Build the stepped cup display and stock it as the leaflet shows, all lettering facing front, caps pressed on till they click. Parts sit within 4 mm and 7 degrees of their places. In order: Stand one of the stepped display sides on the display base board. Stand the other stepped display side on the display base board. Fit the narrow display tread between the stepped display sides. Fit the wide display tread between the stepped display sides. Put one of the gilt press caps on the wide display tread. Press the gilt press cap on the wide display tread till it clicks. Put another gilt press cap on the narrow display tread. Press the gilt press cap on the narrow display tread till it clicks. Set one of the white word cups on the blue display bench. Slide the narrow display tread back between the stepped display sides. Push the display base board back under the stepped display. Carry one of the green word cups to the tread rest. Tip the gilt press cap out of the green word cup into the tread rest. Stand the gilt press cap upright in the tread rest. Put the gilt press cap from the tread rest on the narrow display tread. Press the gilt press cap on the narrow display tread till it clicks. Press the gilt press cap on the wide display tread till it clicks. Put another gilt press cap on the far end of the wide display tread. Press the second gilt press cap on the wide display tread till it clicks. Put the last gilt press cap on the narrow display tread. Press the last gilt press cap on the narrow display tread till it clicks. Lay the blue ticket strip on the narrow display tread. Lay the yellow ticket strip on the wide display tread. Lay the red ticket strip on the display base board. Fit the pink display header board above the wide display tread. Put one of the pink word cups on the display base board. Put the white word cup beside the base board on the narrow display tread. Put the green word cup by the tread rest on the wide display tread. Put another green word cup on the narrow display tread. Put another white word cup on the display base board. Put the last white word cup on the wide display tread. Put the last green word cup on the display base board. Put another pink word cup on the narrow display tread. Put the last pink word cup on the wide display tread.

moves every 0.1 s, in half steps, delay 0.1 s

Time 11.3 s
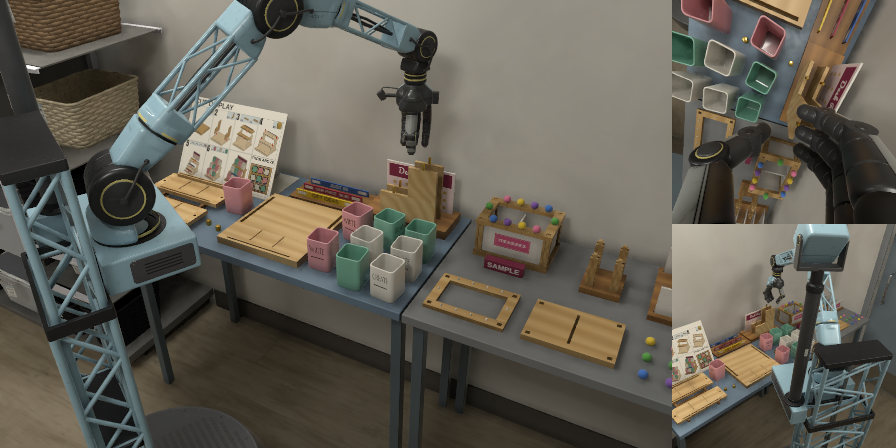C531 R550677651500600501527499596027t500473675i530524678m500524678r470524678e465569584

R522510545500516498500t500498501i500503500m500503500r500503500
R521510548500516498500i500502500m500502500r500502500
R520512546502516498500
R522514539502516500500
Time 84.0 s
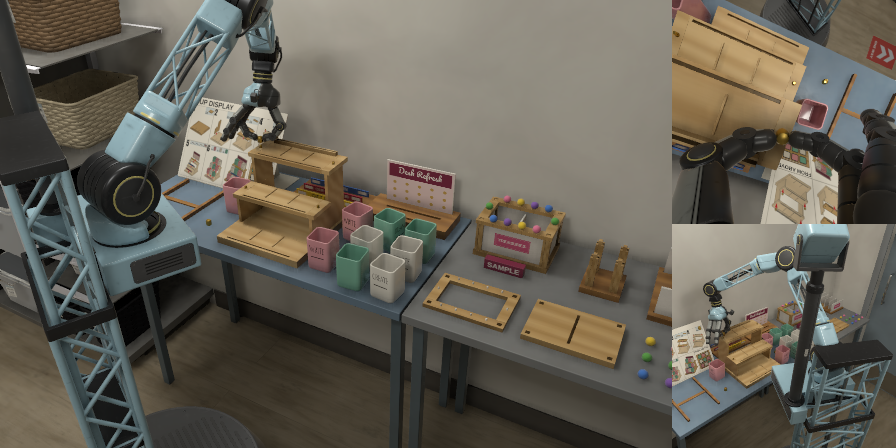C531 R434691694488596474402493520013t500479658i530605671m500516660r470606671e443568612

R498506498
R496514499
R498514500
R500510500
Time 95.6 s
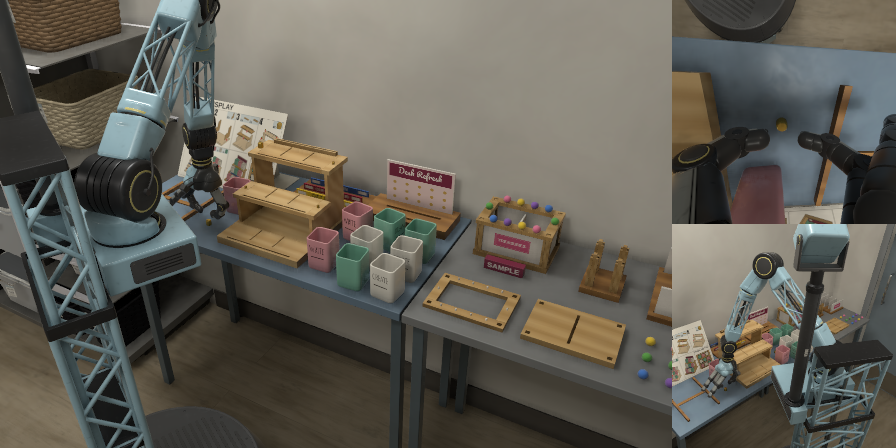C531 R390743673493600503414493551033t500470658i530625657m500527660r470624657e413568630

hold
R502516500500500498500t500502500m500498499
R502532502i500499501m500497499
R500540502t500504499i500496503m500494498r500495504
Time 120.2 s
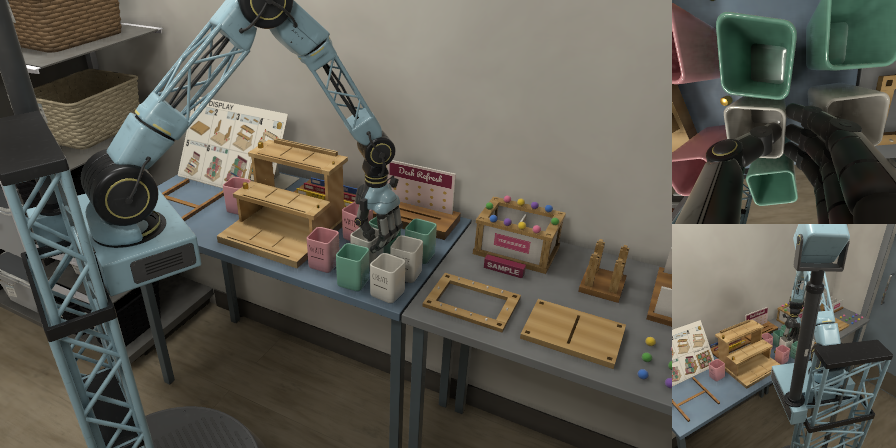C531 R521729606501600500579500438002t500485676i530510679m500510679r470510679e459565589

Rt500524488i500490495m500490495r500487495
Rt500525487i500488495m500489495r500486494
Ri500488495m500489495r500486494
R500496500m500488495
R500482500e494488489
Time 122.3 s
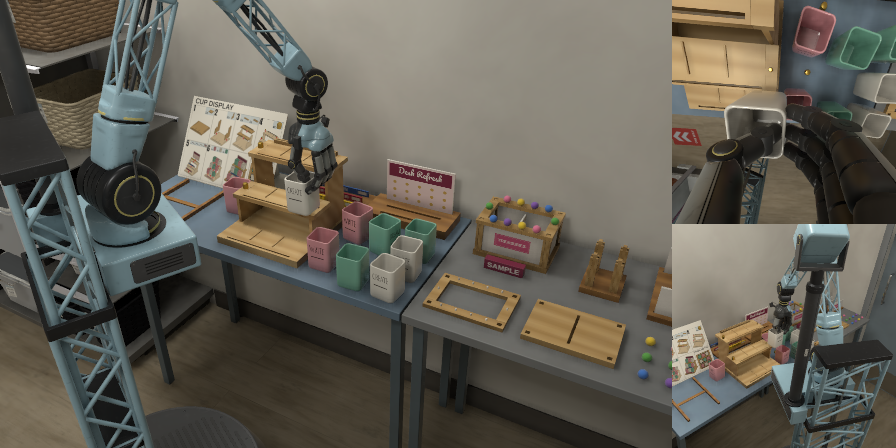C531 R475690620499600500588502452000t500487675i530510677m500509678r470508678e414534576

R395522541500492502500
R395522545501492504500
R399522546503494504500
R400522548503494504500
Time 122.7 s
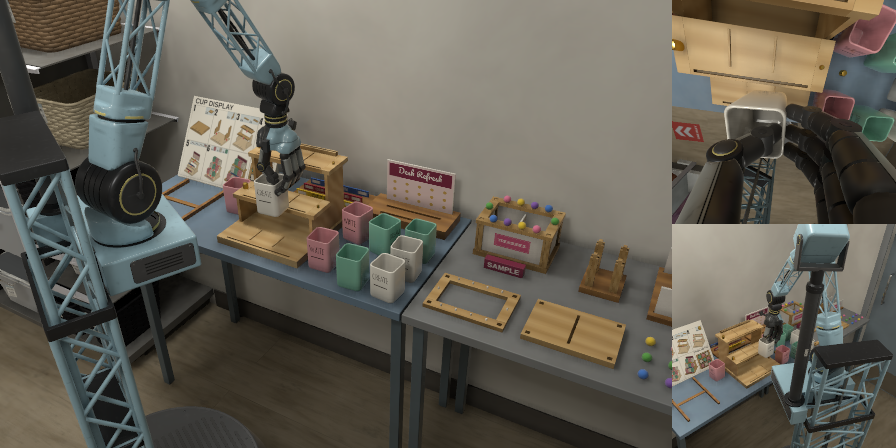C531 R450696630498600501591503458000t500487675i530510677m500509678r470508678e406533580

R400522550500492502500
R401524554500492502500
R403524558503492504500
R405522558503492504500
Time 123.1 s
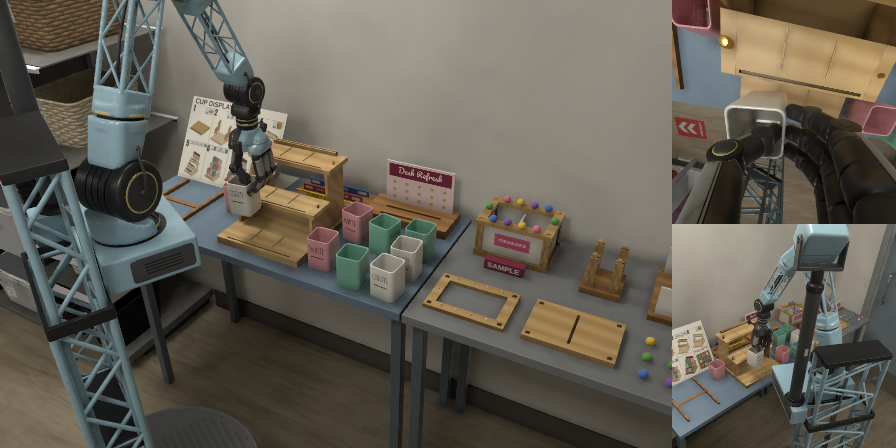C531 R429701641497600501593503463000t500487675i530510677m500509678r470508678e401535587

R407524559502494502500
R405526560502494502500
R407530559503492504500
R411538555501492504500
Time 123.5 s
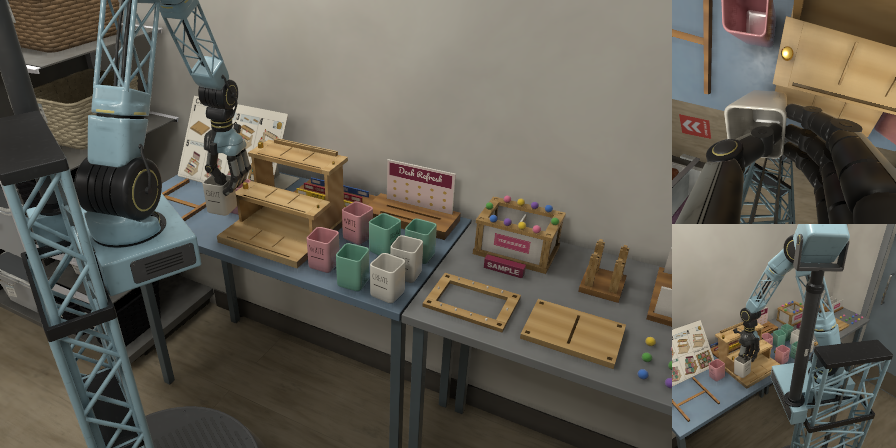C531 R409707653496600501595504468000t500487675i530510677m500509678r470508678e395539598

R416546552500492502500
R435550541502494502500
R461548526502496502500
R485542508
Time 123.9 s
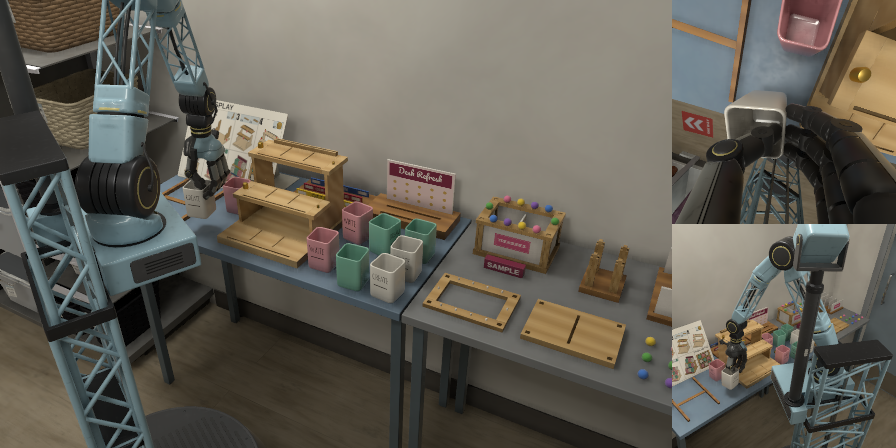C531 R395716662496600501596504472000t500487675i530510677m500509678r470508678e391545609

R496534501
R500522500502500502500
R502512498
R502508498
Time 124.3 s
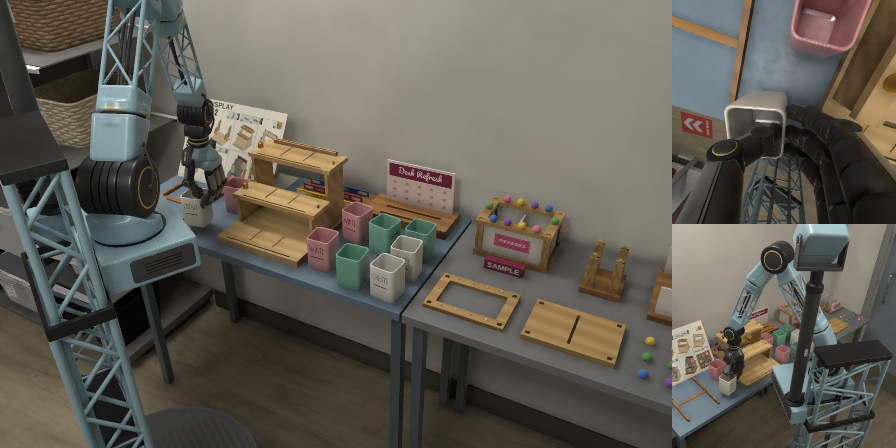C531 R393724664495600501596505473000t500487675i530510677m500509678r470508678e391549616

R500504500
R500500500
hold
hold
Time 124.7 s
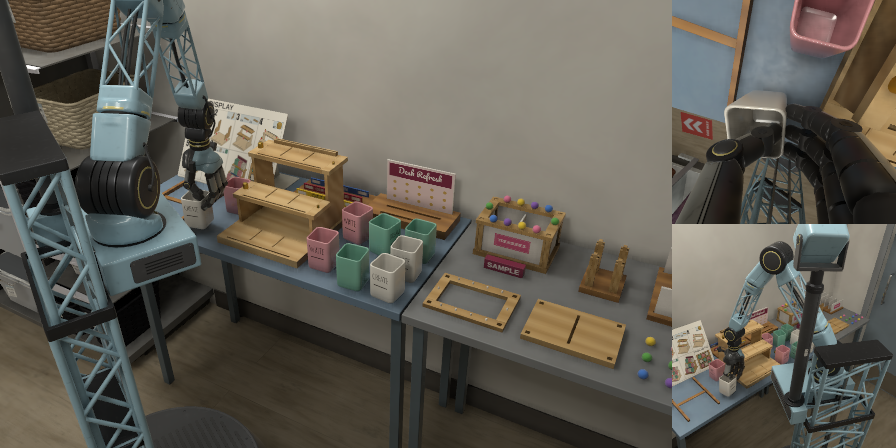C531 R393725664495600501596505473000t500487675i530510677m500509678r470508678e392550617

hold
R502510500
R502520500500498500500
R502522500
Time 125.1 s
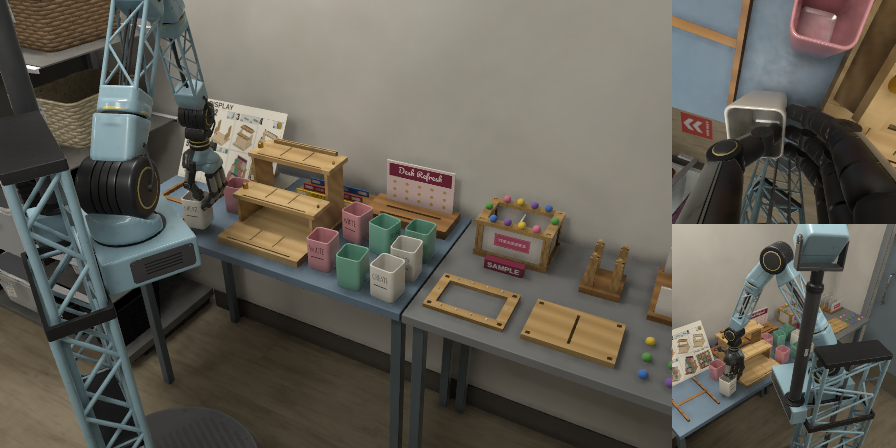C531 R393726664495600501596505473000t500487675i530510677m500509678r470508678e392551618

R500516500
R500510500
hold
R500502500
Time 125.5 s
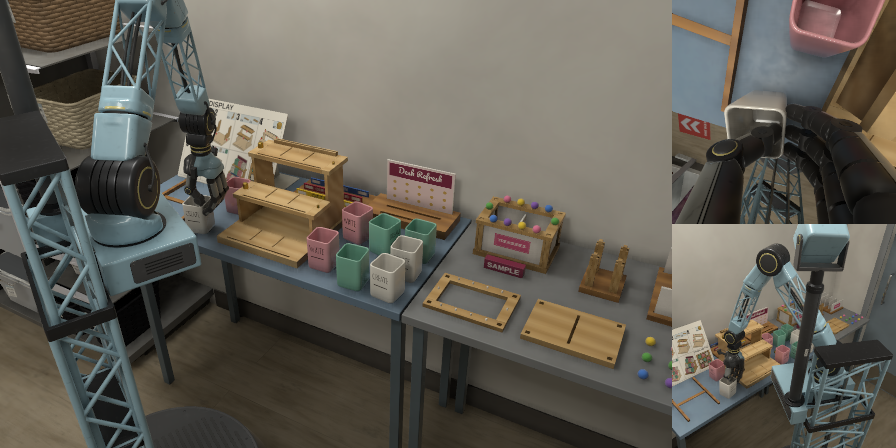C531 R393730664495600501596505474000t500487675i530510677m500509678r470508678e393554621

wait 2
R500502500500500500500t500512494i500494497m500494497r500493497
R500500500t500500499i500499500m500499500r500499500
Rt500499500i500501500m500501500r500501500
hold
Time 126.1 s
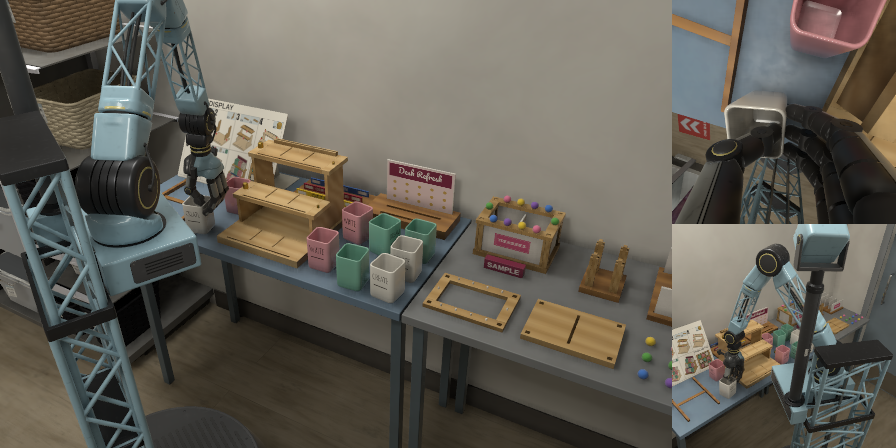C531 R393730664495600501596505474000t500486676i530510677m500509677r470508678e392554621

Rt500501500i500501500m500501500r500501500
Rt500500499i500502500m500502500r500502500
Rt500496500i500505500m500506500r500506500
Rt500491500i500509500m500510500r500511500
Rt500487500i500510500m500511500r500512500
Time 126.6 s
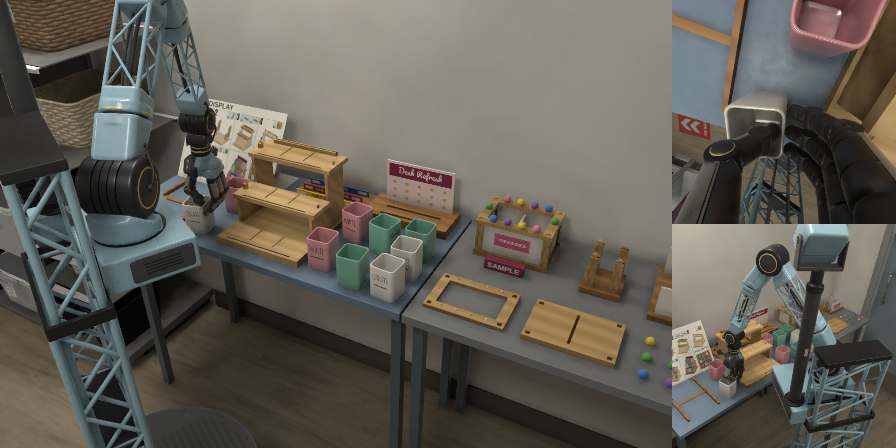C531 R393730664495600501596505474007t500483676i530514678m500513678r470513678e393554621

Rt500492500
Rt500497500
R500498498
R500482498t500501500
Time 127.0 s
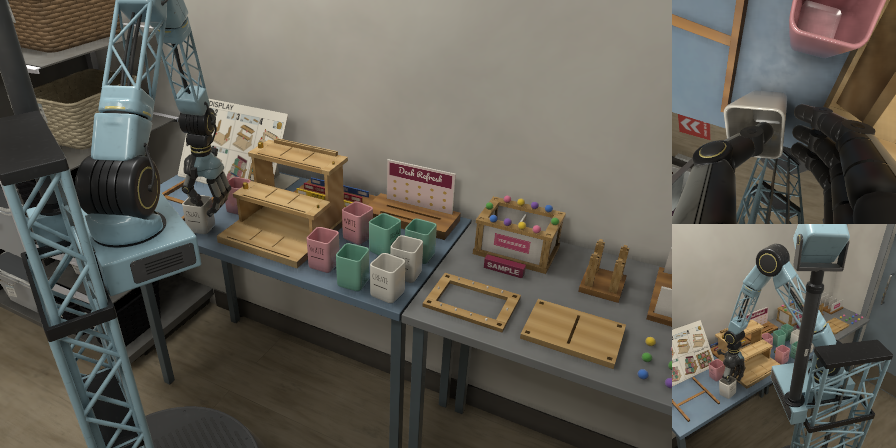C531 R393730664495600501596505474025t500474676i530522678m500522678r470523678e393554621

R500464500e498476470
R500452500e497470462
R500454500e495472462
R500468500e494482475
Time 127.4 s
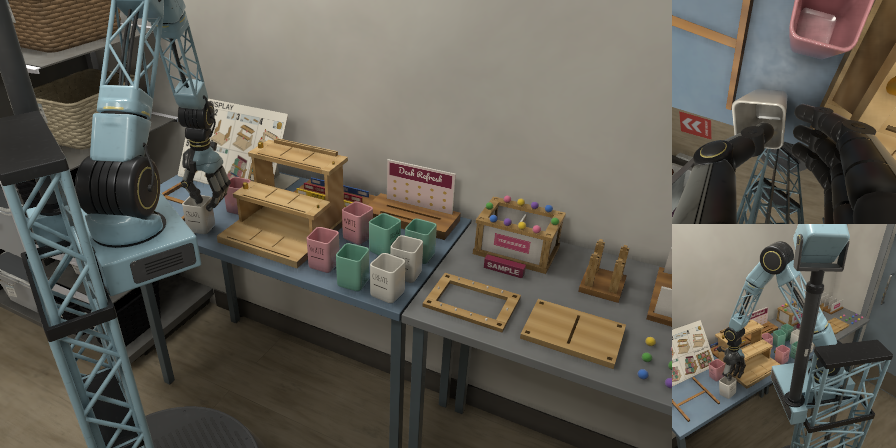C531 R393724664495600501596505474025t500474676i530522678m500523678r470523678e392550616

Re499494490
hold
hold
Ri500501500
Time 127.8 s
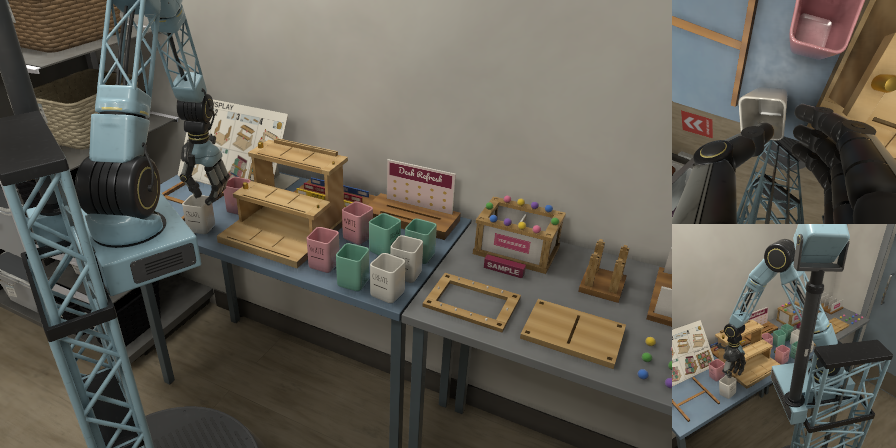C531 R393720664495600501596505474025t500474676i530522678m500523678r470523678e392547613

Rt500494503i500511504m500507503r500511503
Rt500474507i500537506m500527506r500533506
Rt500453506i500566499m500544505r500577494
Rt500441498i500587477m500556498r500584480
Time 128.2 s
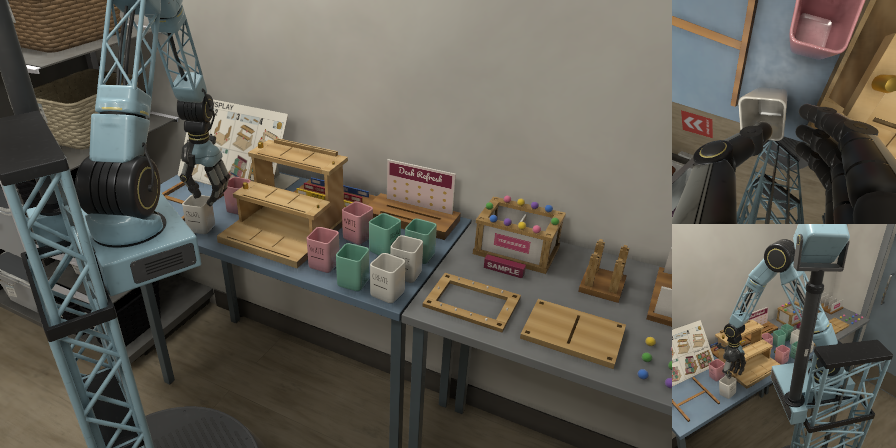C531 R393720664495600501596505474040t500468679i530535682m500531681r470535682e392547613

Rm500544494r500565474
Rt500474494
R512498498t500486495i500539476r500514489
Ri500537475
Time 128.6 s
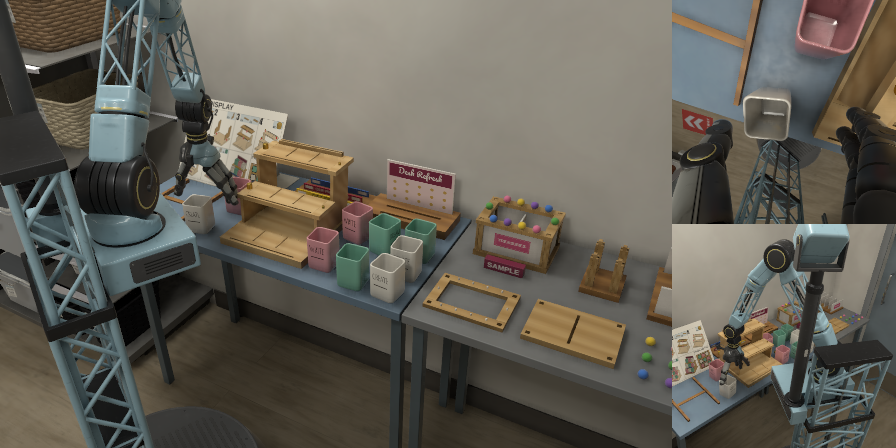C531 R391720664494600501597506475150t500413678i530592677m500587679r470619662e392547613

Rt500496498i500539472
Rt500499499i500539471
Ri500538469
Ri500538467
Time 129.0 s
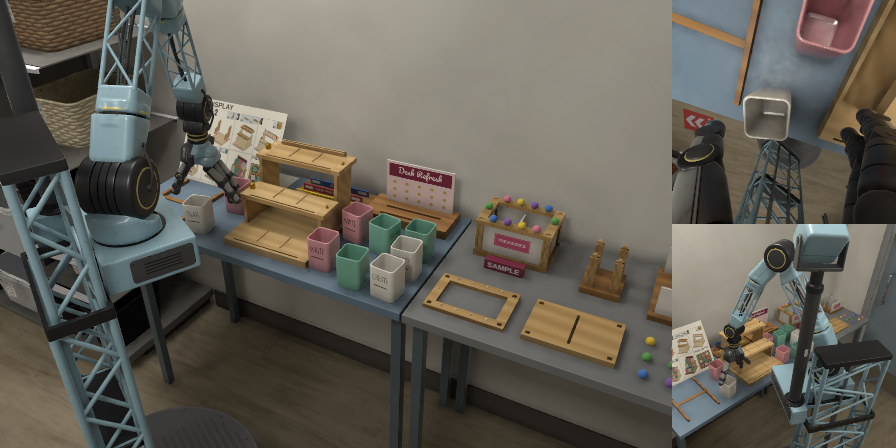C531 R392720664494600501597507475152t500408676i530604672m500590678r470624657e393547613

Ri500537466
Ri500535466
Ri500532466
Ri500524471
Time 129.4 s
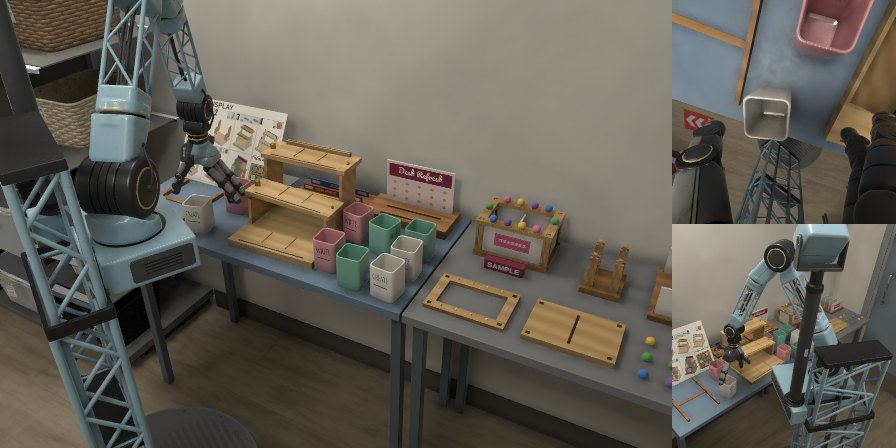C531 R392720664494600501597506475152t500407676i530622659m500590678r470624657e393547613

Ri500517477
R506496499i500514481
R506494499i500510486
R506494499t500501500i500503497m500499500
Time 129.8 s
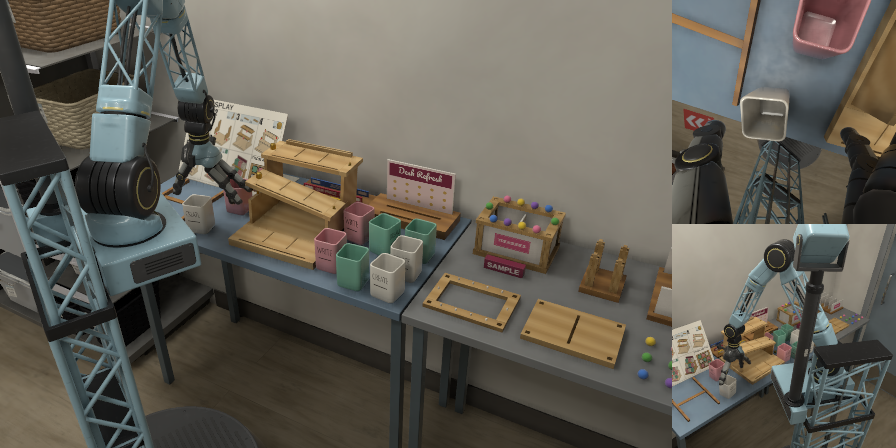C531 R392720664493600501596507474152t500408676i530636645m500590678r470624657e393548613

R517492494501504494500t500505500i500494507m500495500
R532490485501506494500t500508500i500492508m500492500
R543490476499508494500t500510500i500497503m500490500
R550492471499510496500t500511500i500502498m500490500
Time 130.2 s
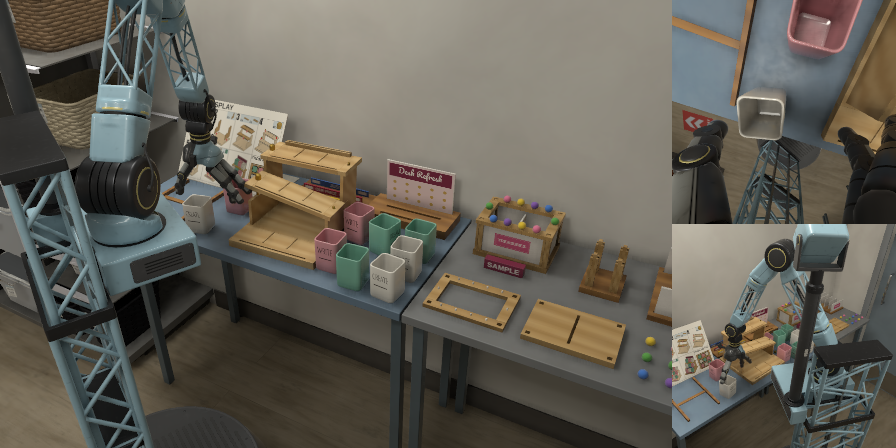C531 R396719662495600501596506473146t500414676i530618662m500583678r470624657e394546611

R558492468499512496500t500509500m500490500
R570492464500516498500t500508500m500489500
R576492463500516500500t500506500m500489500
R575492461500516500500t500506500i500519486m500489500
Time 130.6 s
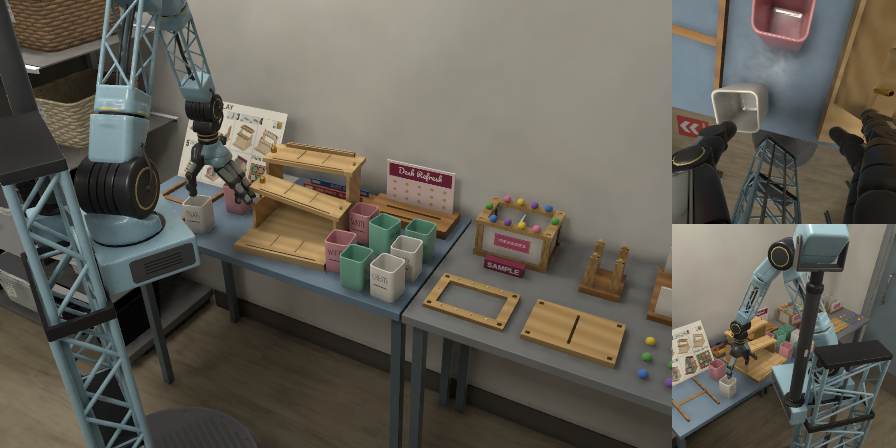C531 R404718657498600501595503468125t500424676i530606671m500572678r470624657e395545608

R574490464500514498500t500506499m500489500
R572488466500512498500t500507499m500489500
R572488468500512498500t500508500m500489500
R575490469500512498500t500509500m500488500
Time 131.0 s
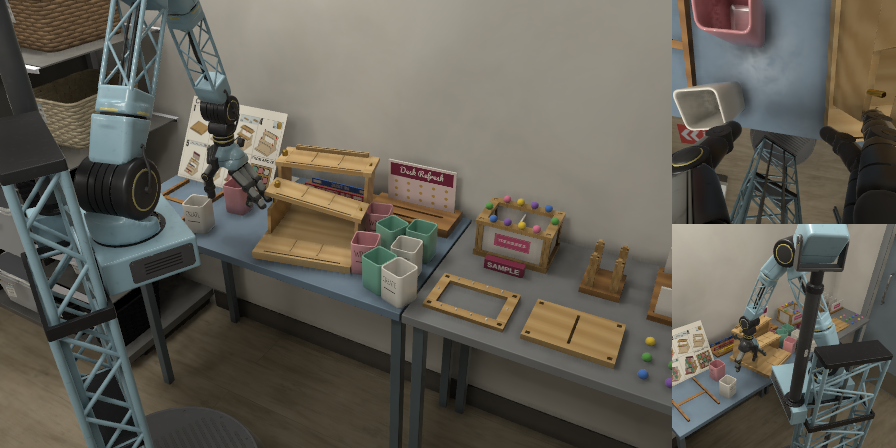C531 R418716649499600501591501458102t500432676i530608671m500557678r470624657e401542603

R574492467500512500500t500509500m500488495
R575490469500510500500t500509500m500488490
R577490473500510500500t500509500m500489486
R577490475498510500500t500509500m500490487
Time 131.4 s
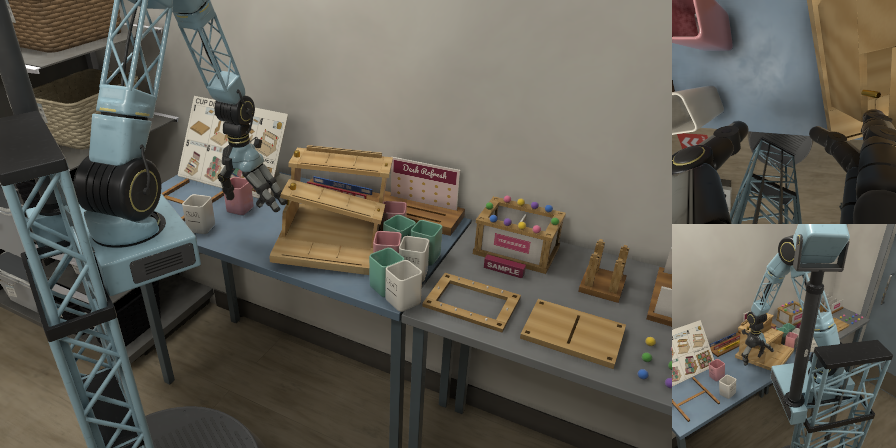C531 R429715643500600501587500451079t500440676i530609670m500543674r470624657e405542600

R578490477498510500500t500509499m500491491
R578490477500508500500t500510495m500490496
R576488477500508498500t500511490m500492499
R576490477498510498500t500511486
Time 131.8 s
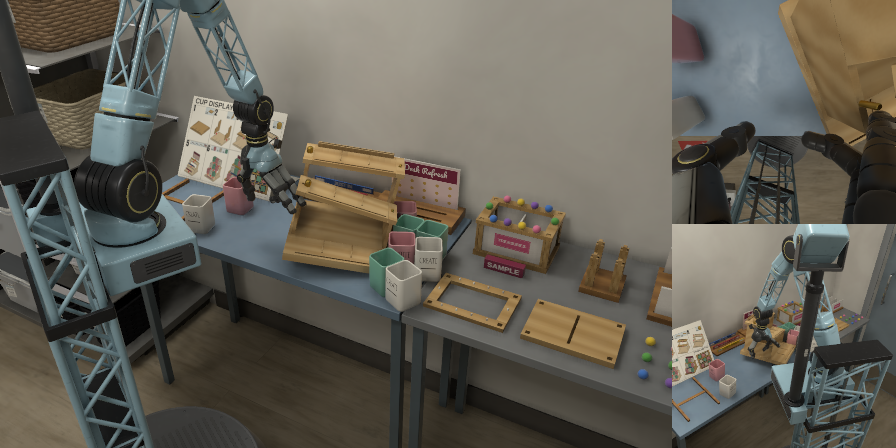C531 R443713639501600500583499445057t500450675i530615666m500531661r470624657e410542597

R574490482498510498500t500510486
R576490483500510500500t500510490e534504485
R576488483500510500500t500508495e536504485
R579490485498508500500t500507499
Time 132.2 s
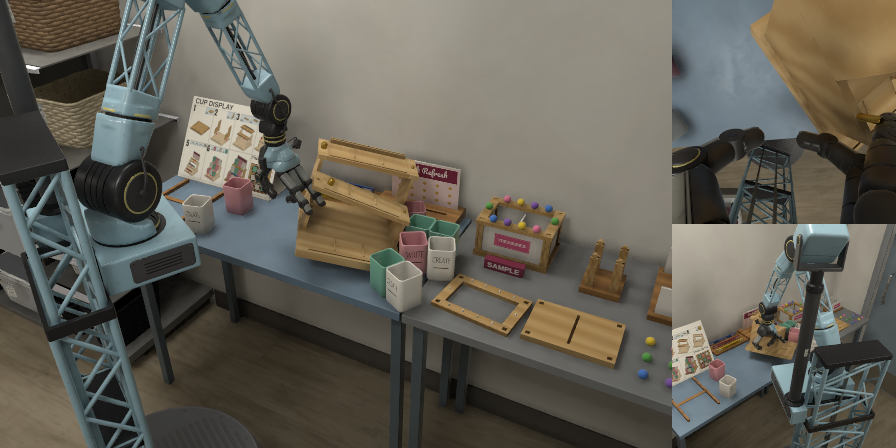C531 R457711635504600500578497438037t500465659i530620661m500525660r470624657e414542595

R577492487498508502500t500499503m500499499
R581492491499508504500t500503501
R583492490499506506500t500503500
R587496490497506506500i500499500m500502501
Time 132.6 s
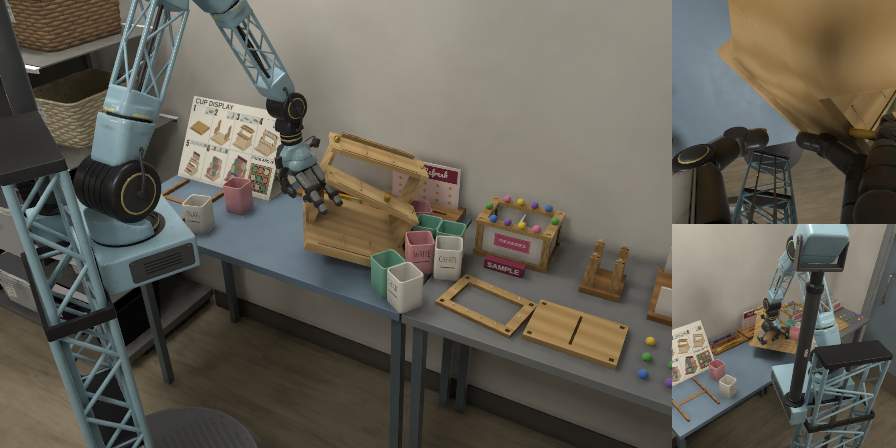C531 R470709631507600499572494431031t500469659i530623658m500523659r470624657e418543595

R590498492497506508500i500499500
R588502496497504510500i500502497
R589508498497502510500i500503497m500505503
R589516502499500510500i500502498
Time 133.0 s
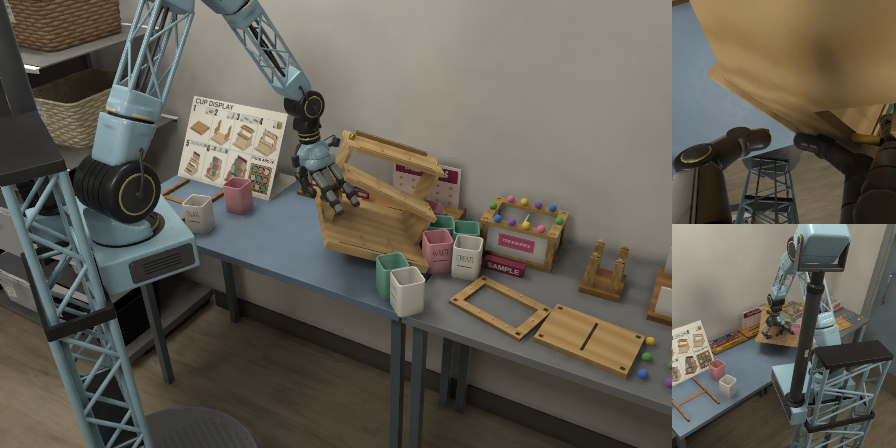C531 R483708628509600497565492424026t500472658i530621659m500522658r470624657e422545596

R594528505499496510500m500509506
R508506503500500502500t500501500m500511508
R499506510501494504500m500512509
Ri500503498m500511508
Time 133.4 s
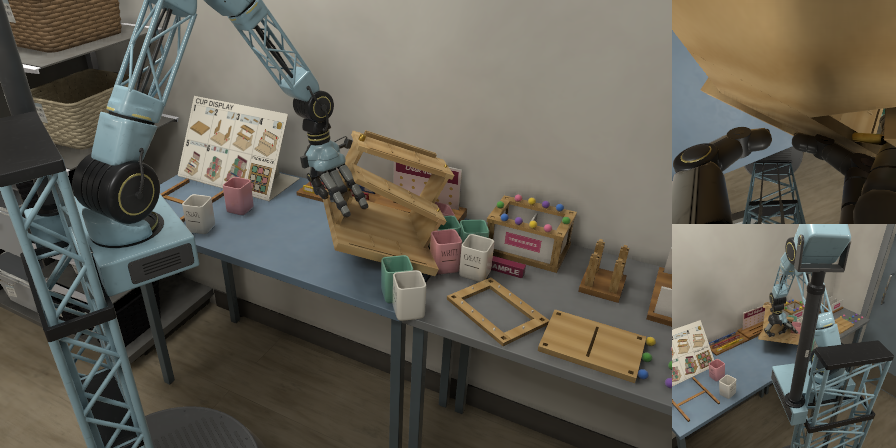C531 R489708625512599495556489418024t500473658i530621659m500520657r470624657e421546598

Rm500510506
Rm500505502
R514498502i500504496
Ri500504496m500504501
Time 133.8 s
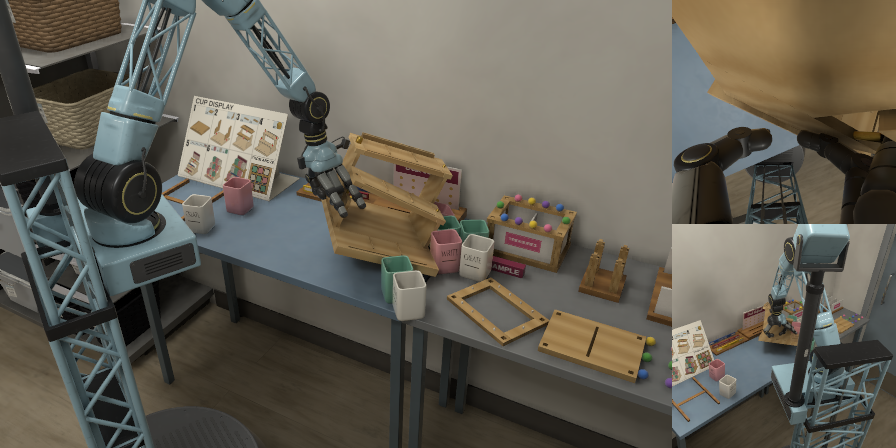C531 R488708626513599495556489418029t500473658i530624658m500526663r470624657e421546598

R510500503m500504500
R508498503m500502499
R506500501
Ri500503498m500501499
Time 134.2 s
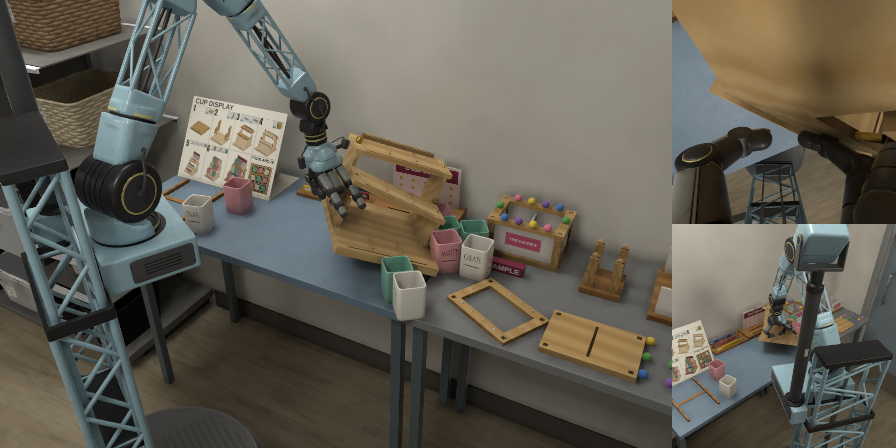C531 R488709626512599496557489418031t500473658i530625656m500528662r470624657e421546598

R506498499i500502499m500500499
R504498501m500499499
Rm500498499
Ri500499501m500497499
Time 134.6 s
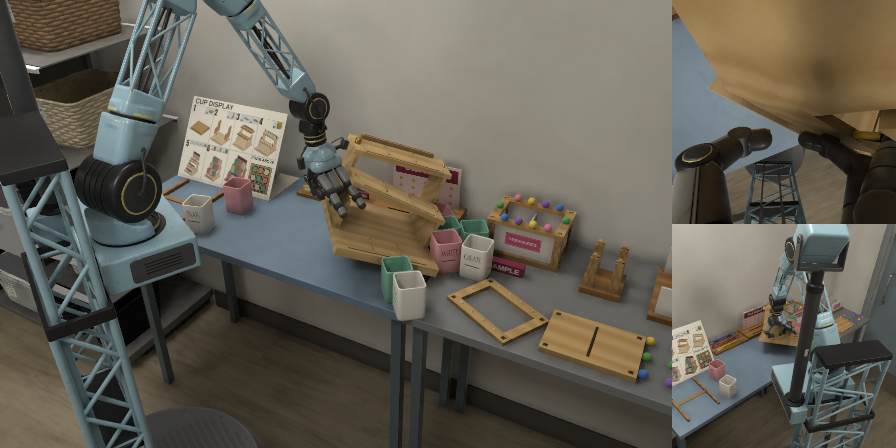C531 R487709626512599496557490419031t500473658i530628654m500528661r470624657e421546598

hold
hold
R505500503
R503504504498494502500
R501506504
